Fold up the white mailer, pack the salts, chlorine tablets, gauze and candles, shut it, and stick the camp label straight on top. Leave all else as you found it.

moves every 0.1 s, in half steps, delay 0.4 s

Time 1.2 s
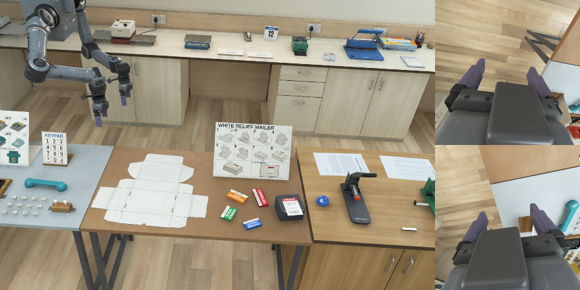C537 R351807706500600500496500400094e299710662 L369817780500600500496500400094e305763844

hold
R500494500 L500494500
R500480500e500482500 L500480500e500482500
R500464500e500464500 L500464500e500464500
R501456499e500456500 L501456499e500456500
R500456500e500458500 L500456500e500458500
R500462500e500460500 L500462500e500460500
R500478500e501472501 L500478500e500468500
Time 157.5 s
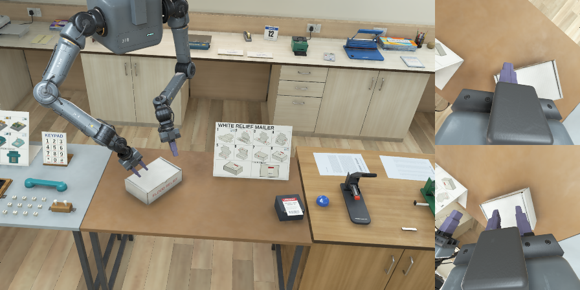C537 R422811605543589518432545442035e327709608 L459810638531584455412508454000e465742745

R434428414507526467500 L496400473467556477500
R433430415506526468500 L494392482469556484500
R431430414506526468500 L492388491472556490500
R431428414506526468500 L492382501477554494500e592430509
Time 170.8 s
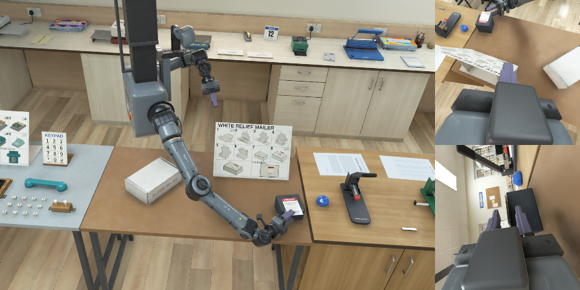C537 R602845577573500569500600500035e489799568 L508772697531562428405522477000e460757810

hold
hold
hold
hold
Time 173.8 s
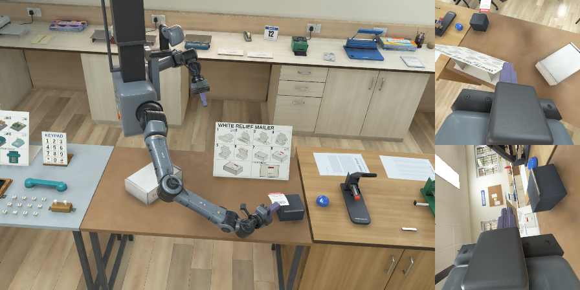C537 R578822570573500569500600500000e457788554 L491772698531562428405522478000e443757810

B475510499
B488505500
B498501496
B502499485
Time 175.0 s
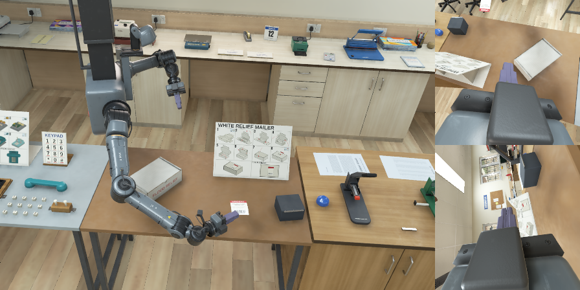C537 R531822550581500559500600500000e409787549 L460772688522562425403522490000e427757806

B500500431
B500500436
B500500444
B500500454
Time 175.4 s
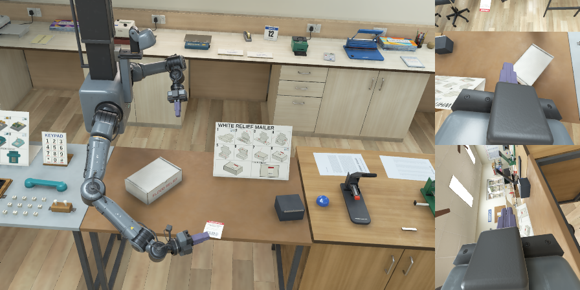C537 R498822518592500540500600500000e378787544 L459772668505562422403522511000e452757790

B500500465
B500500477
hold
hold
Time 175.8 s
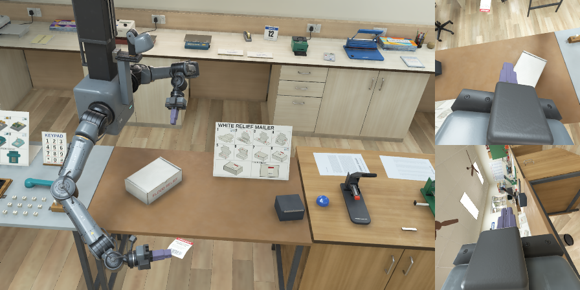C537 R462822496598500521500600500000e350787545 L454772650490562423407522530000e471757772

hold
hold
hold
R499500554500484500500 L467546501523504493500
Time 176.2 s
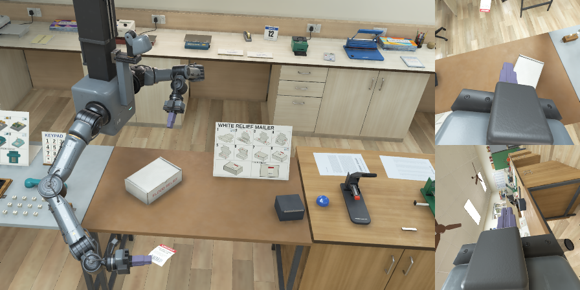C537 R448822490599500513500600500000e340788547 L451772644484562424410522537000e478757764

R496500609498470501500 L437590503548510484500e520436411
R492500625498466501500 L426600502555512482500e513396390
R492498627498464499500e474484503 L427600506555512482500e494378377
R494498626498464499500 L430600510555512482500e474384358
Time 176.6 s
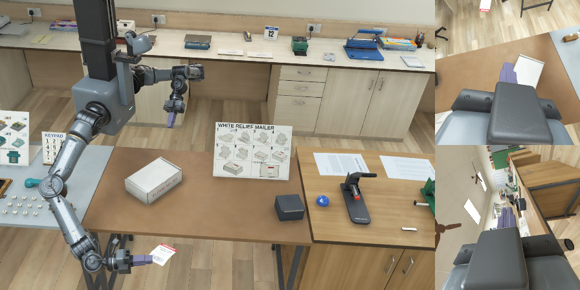C537 R448822490599500514500600500000e340788547 L451772644484562424410522537000e477757764

R494500626498464499500 L430598510558510484500e457402342
R492500625498462499500 L430594510558510484500e434430325
R490498626498462501500 L436586508551510483500e418448336
R490498626498464501500 L460552505530508489500e441468402
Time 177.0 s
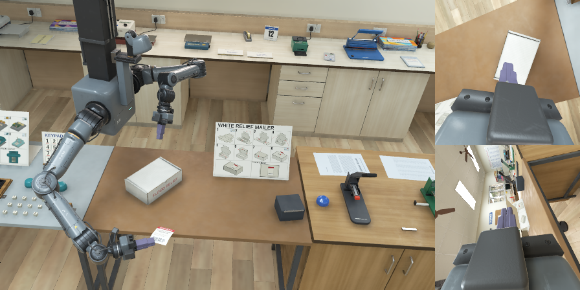C537 R447822516593500537500600498000e333784548 L436793645488588454416515552000e479737741

R490500626498464499500 L487516504
R493502629499462498500
R494500624498464501500
R490500619498464501500
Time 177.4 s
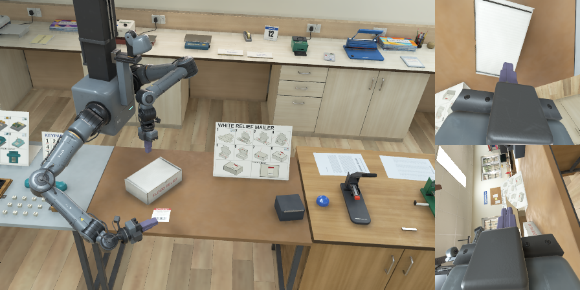C537 R446822544579501561501600497000e331778546 L421814647499600496421502562000e466720704

R487500616498466501500 L498500499500500500500
R489500615498466499500
R489502615498466499500
R490504617498464501500
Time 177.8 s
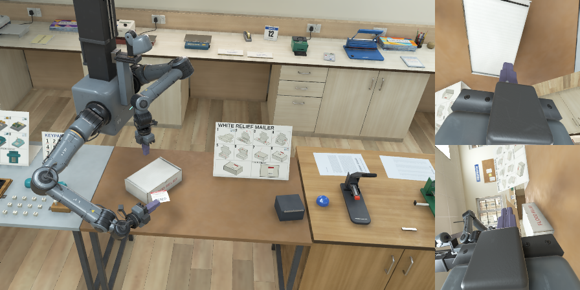C537 R444822569562501578503600497000e336773543 L420816648500600500422500563000e463719701

R488508620496464501500
R488510620496464499500
R489514615498464499500
R493510577498476499500
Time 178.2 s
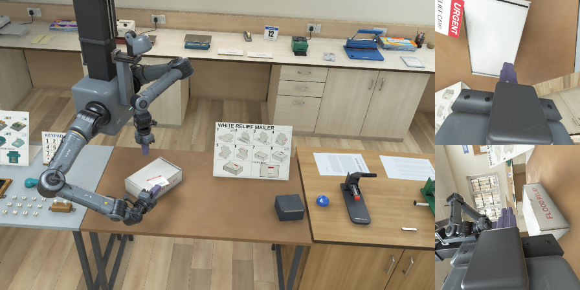C537 R442823594540502592504600497000e344776542 L419816648500600500422500563000e463719700

R497502528498490501500
hold
hold
hold
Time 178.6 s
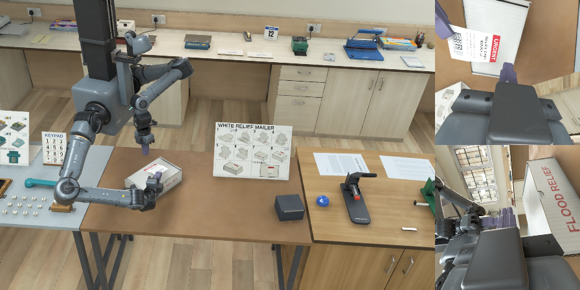C537 R439825624511503599505600496000e357789545 L419816647500600500422500563000e463719700

hold
R502500499
R502500501 L502500499
L502500501
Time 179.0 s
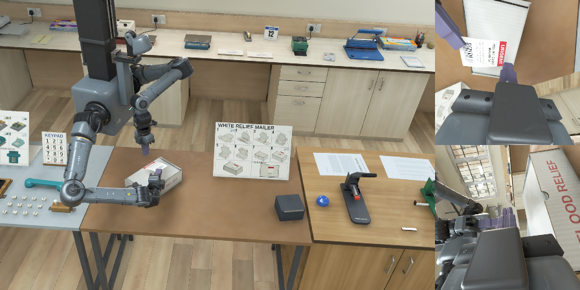C537 R438825627507504600505600496000e360791545 L419816647500600500422500563000e463719700

hold
hold
hold
R500526500
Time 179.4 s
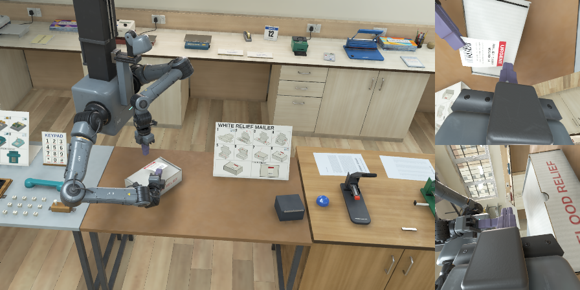C537 R439825627507504600505600496000e360791546 L419816647500600500422500563000e463719701

R501550502 L502504499
R499552504 L507526496
R499546504 L514550490
R500538500 L517560485
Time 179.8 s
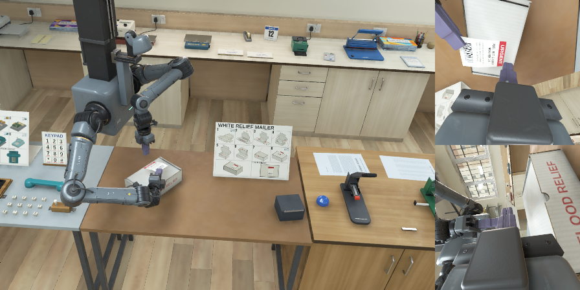C537 R439826628507504600505600496000e361791546 L420816648500600500422500563000e463719701

R500528500 L519560486
R500514500 L519560486
R500504500 L516558489e502532485
L509554493e500528485
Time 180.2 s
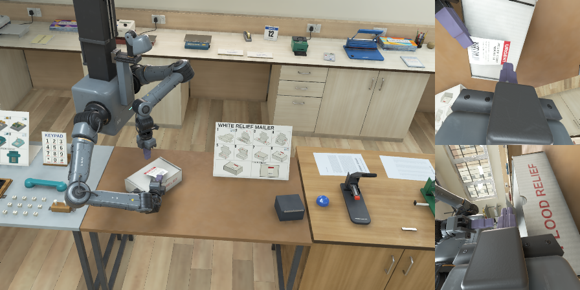C537 R439837628507504600505600496000e364796548 L422824646500600500422500563000e464723699

L503548497e501528487
R500500500500498500500 L499538498e499522490
L500528500
R500500500 L501514502
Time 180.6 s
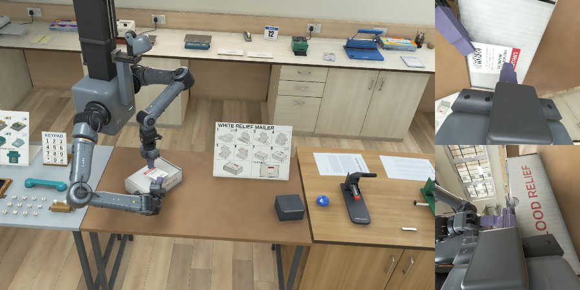C537 R439840628507504600505600496000e365797549 L425837643500600500422500563000e465731695

hold
L501512502
hold
hold
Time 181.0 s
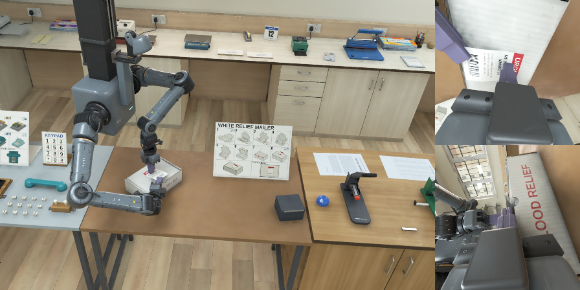C537 R438840628506504600505600496000e366797549 L425843643500600500422500563000e464735693

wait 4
R499498498500500500510
R499498498500500500509
hold
hold
hold
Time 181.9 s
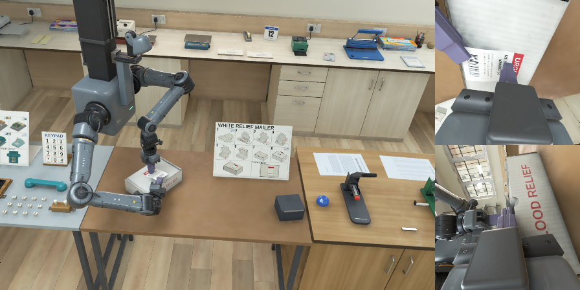C537 R438840628506504600505600496000e366797549 L425843643500600500422500563000e464736693

hold
hold
hold
R510504491
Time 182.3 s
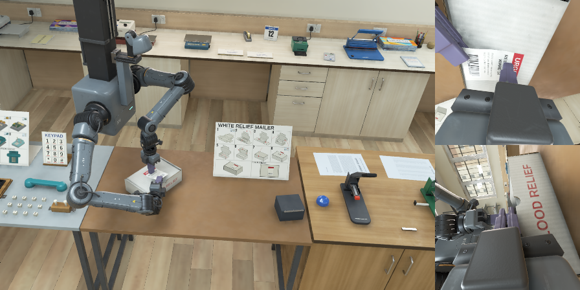C537 R439839628506504600506600496007e365797548 L425843643500600500422500563000e464735693

R522504481
R528504475
R526504476
R528506475
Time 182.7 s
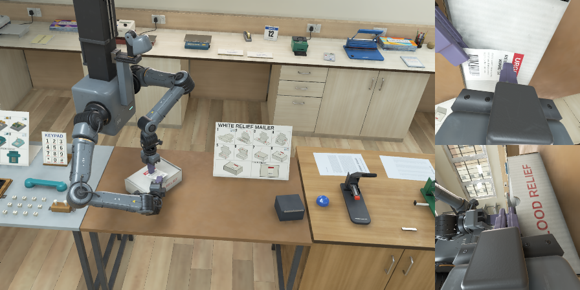C537 R439839628506504600505600496007e365797548 L425843643500600500422500563000e464736693

R526498476 L501508502
R518472468 L501492502
R506444457 L505474496
R501432452 L528470475
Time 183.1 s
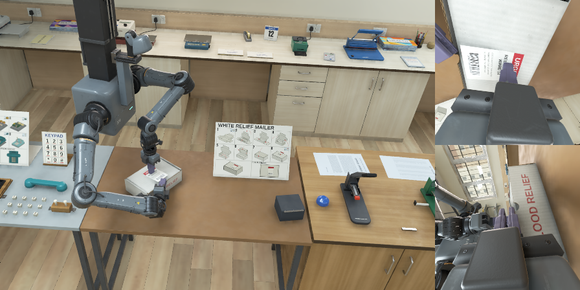C537 R444840623506504600505600496008e370797549 L425843643500600500422500563000e464735693

R501436454 L554478456
R501460473 L564494448
L561510451
L536524473
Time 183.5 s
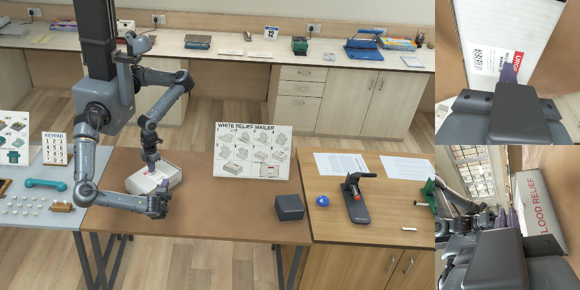C537 R448831615506504600505600496008e372793547 L427840642500600500422500563000e465734694

L510528493e497512490
L500526500
L500524500
L500514500
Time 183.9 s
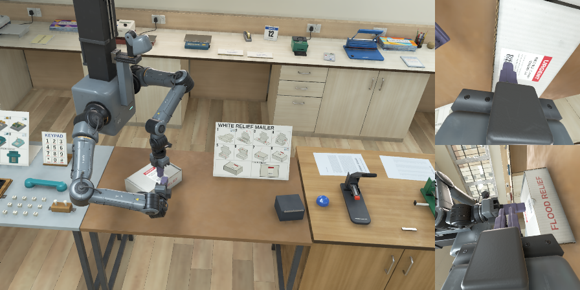C537 R448824610506504600505600496008e370788544 L440840632500600500422500563000e464734692

L500510500
L500492500
L497474503
L486468510
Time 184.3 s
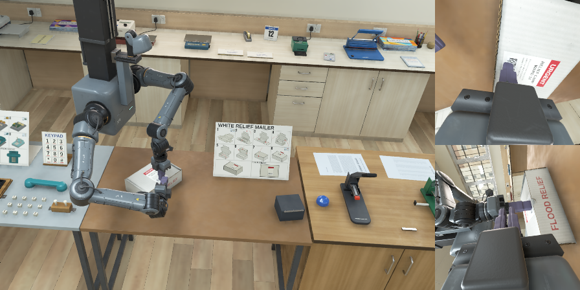C537 R448824610506504600506600496008e371788544 L440844632500600500422500563000e463736691

L474476520
L470490525
L472506525
L481520514
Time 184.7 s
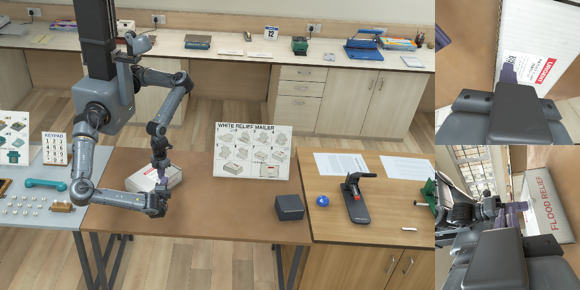C537 R448824610506504600505600496008e371788544 L439840632500600500422500563000e464735692

L493528504e498512492
L500528500
L500522500
L500512500
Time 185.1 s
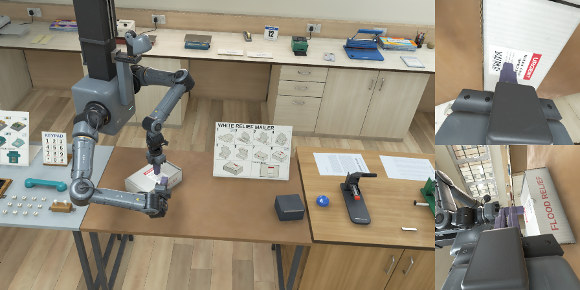C537 R448824610506504600505600496008e371788544 L433839637500600500422500563000e465733694

L500512500
hold
hold
R500500500500500500540 L501474504500500500540
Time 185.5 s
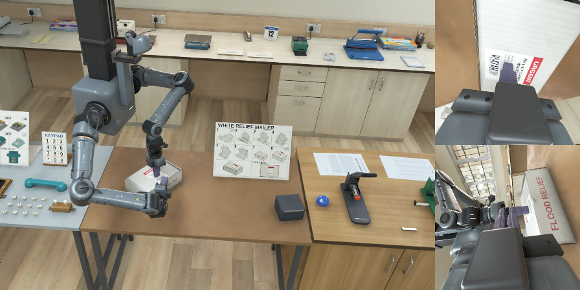C537 R448824610506504600506600496008e371788544 L433844637500600500422500563000e464736692

R500500500500500500540 L503434510500500500540
R500498500500500500540 L510416522500500500540
R500498500500500500540 L516418535500500500540e510442551
R500500500500500500540 L518422543500500500540e511442559
R500502500500500500540 L520426548500500500527e510450564
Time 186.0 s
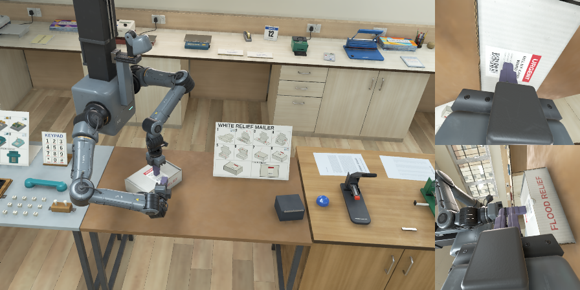C537 R447824610506504600505600496008e371788544 L433839638500600500422500563000e465735693

R500502500500500500528 L521430552e507454569
L520436548
L513462530
L505488509
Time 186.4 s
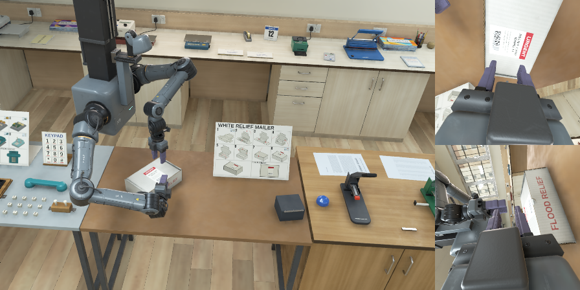C537 R448824610506504600505600496040e371788544 L437821646500600499422501563055e467722704

hold
hold
R501500502
hold
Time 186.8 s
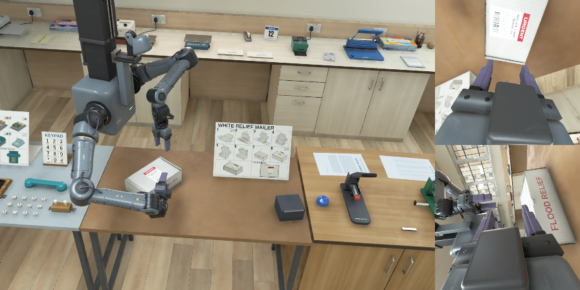C537 R448824610506504600505600496060e371788544 L440810654500600499422501563060e468714718

hold
hold
hold
hold
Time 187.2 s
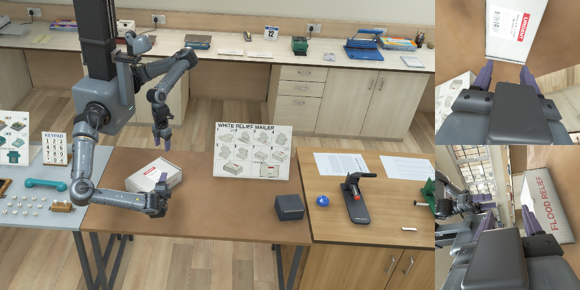C537 R448824610506504600505600496060e371788544 L440810654500600500422500563060e468714718

hold
hold
hold
hold
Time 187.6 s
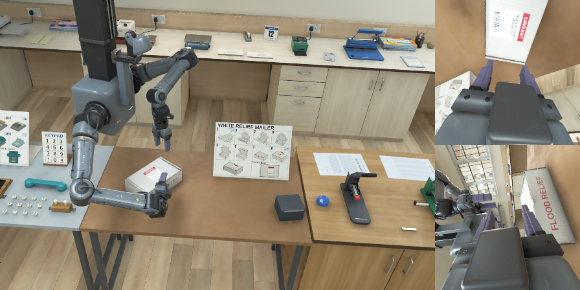C537 R448824610506504600505600496060e371788544 L440810654500600500422500563060e468714718

hold
hold
hold
hold
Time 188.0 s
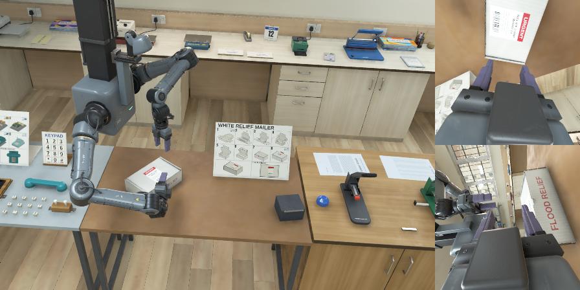C537 R448824610506504600505600496060e371788544 L440810654500600500422500563060e468714718

done
